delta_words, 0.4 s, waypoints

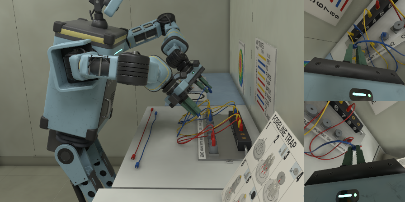R 151 409 1314, 68 71 -18, 52 -64 -56, 12. L 244 395 1625, 70 71 -6, -66 62 -43, 12. Base. Camera 570, -1 26 96, 100 5 0

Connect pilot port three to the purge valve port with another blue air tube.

R right 7 up 14 away 76 tipaway 24 ccw 2 tipleft 3 close 12 L right 46 down 2 near 63 tipnear 19 cw 6 tipleft 11 close 12 B500500500
